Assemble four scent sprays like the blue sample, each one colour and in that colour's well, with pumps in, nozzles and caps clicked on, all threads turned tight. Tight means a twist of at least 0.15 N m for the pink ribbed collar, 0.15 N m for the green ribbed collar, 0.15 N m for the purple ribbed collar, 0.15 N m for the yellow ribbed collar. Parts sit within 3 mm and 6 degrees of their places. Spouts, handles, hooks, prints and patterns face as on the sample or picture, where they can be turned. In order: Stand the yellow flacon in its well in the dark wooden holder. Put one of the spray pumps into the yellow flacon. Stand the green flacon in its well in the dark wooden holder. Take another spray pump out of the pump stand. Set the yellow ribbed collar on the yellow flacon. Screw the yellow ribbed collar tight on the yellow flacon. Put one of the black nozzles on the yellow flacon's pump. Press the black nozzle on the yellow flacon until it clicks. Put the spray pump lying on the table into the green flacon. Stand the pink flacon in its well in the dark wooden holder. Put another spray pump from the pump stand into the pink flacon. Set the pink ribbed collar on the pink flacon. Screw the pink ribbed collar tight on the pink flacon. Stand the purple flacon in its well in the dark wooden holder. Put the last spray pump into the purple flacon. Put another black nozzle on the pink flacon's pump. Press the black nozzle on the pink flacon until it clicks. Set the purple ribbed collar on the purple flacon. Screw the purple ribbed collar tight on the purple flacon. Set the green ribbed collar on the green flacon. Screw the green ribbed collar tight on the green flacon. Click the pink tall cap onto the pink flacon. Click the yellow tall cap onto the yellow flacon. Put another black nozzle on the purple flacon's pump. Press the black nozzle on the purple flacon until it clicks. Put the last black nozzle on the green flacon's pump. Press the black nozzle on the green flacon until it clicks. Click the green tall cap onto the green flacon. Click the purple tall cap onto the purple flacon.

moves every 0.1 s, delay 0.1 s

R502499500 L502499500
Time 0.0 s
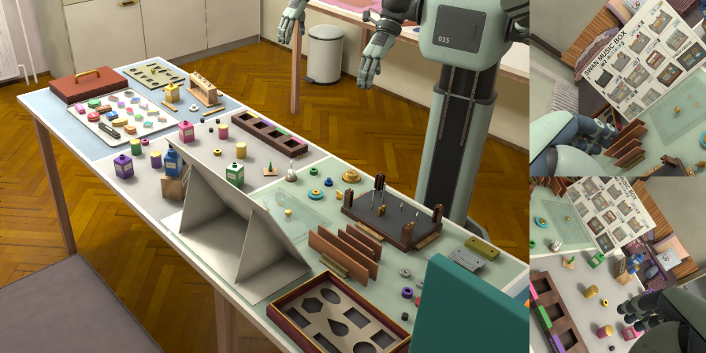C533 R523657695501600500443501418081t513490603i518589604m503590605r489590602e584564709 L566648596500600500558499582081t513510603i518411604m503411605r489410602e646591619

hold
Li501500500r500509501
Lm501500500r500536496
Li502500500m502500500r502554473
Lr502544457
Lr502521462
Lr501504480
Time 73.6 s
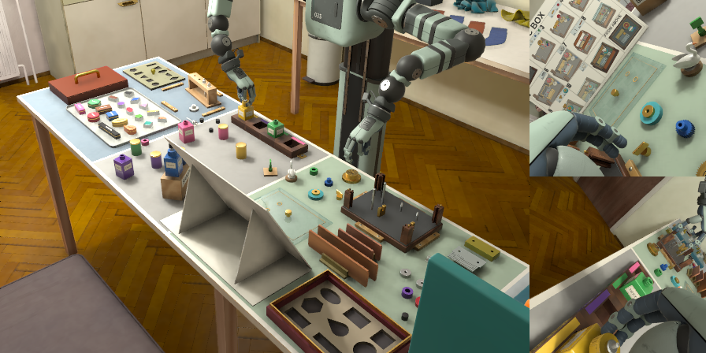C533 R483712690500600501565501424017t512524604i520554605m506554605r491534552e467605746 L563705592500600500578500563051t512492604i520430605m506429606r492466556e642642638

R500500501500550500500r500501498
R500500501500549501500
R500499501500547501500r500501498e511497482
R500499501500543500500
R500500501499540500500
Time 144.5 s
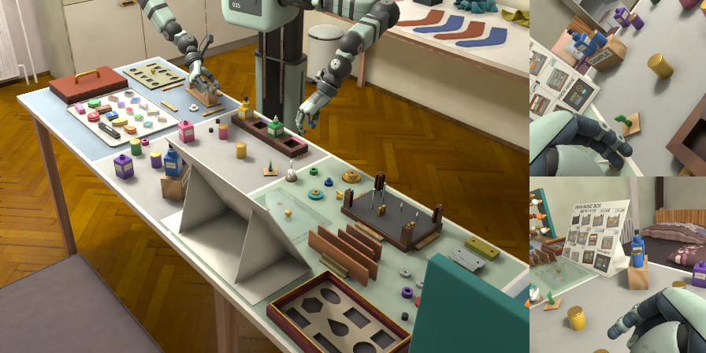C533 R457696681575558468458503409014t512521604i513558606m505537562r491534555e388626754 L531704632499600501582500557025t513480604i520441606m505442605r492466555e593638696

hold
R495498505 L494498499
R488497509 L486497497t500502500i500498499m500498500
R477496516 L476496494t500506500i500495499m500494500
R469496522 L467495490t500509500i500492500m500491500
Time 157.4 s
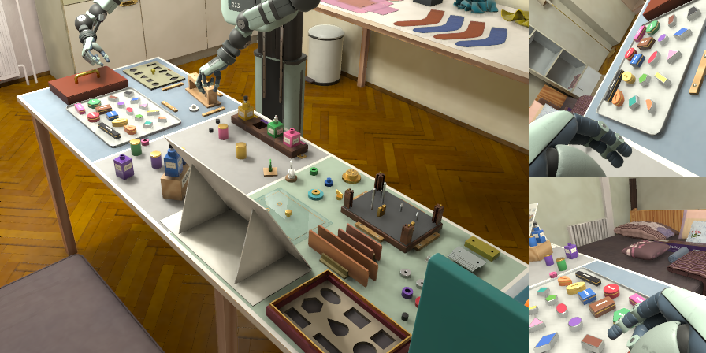C533 R349703756574558467458502409014t512521604i513558606m505537562r491534555e375636823 L450701694493600497596507528027t513481605i520441606m506441605r492466555e529616668

L480500548500507501500
L487500549500507501500
L495500551500506502500
L503502550500506501500
L508503545500505501500e457499528
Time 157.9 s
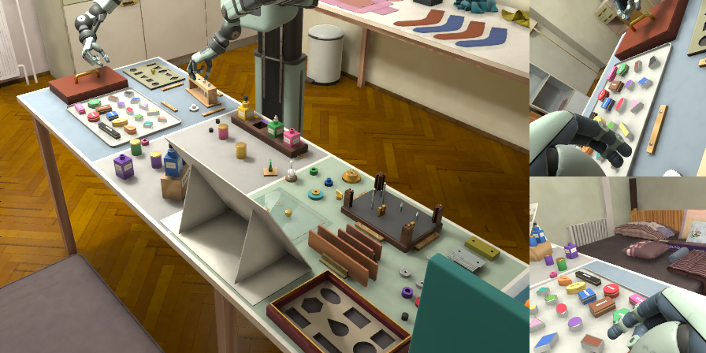C533 R349704756575558467458502409014t512521604i513558606m505537562r491534555e375636823 L442701722491600499598509515027t513481605i520441606m506441605r492466555e500613676

L510504538500504501500e462502528
L509504527500503501500e471502524
L507504516e482500517
L504502508500501500500
hold
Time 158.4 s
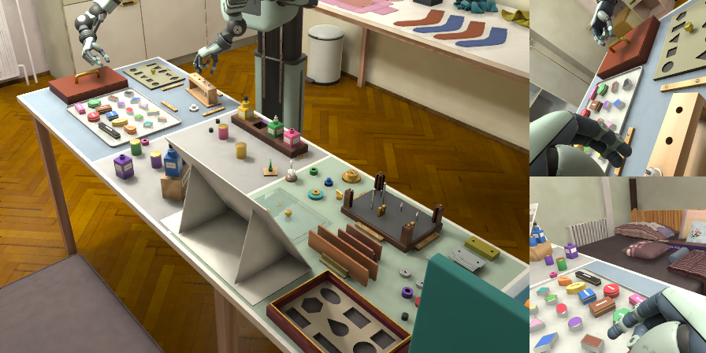C533 R349704756575558467458502409014t512521604i513558606m505537562r491534555e375636823 L446704737490599499599510510027t513481605i520441606m506441605r492466555e482613690

hold
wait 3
L502500500
hold
L503500501
hold
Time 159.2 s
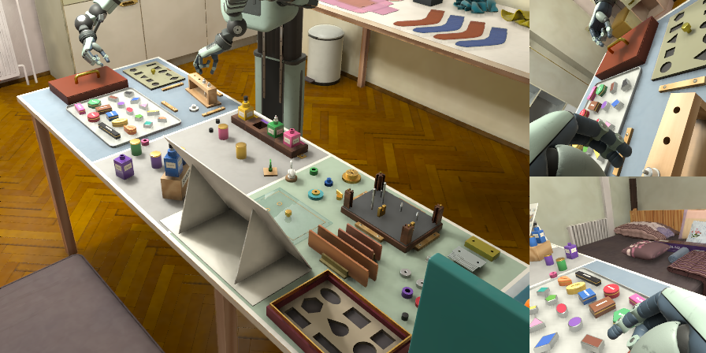C533 R349704756575558467458502409014t512521604i513558606m505537562r491534555e375636823 L446704737490599499599510509027t513481605i520441606m506441605r492466555e481613691

hold
hold
L499502500
L497506500
L495512500
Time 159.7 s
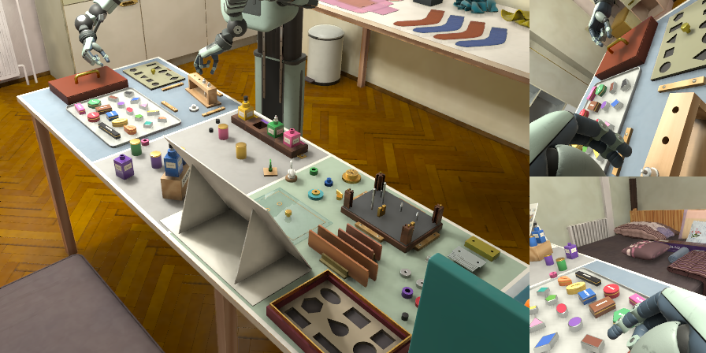C533 R349703756575558467458502409014t512521604i513558606m505537562r491534555e375636823 L446704737490600499599510509027t513481605i520441606m506441605r492466555e481614691

L495516500t500497500i500503500m500502500
L498516500t500494500i500506500m500505500
L500512500t500494500i500506500m500505500
L501506500t500494500i500506500m500505500
Lt500495500i500506500m500505500
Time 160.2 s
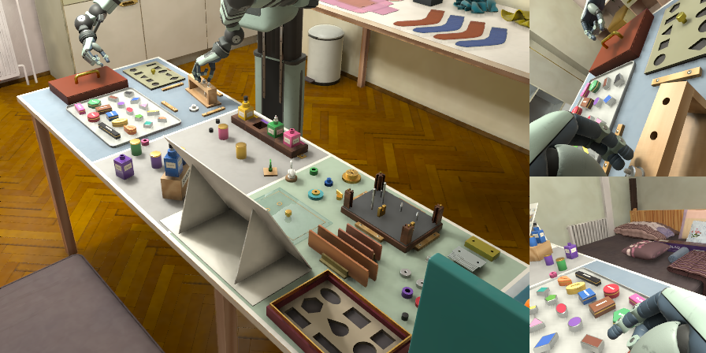C533 R349704756575558467458502409014t512521604i513558606m505537562r491534555e375636823 L443712737490600499599510509018t513476605i520446606m506445605r492466555e481622688

Lt500495500i500506500m500505500
Lt500494500i500507500m500506500
Lt500494500i500507500m500506500
Lt500493499i500504499m500506499
L501501500t500495498i500504498m500501499
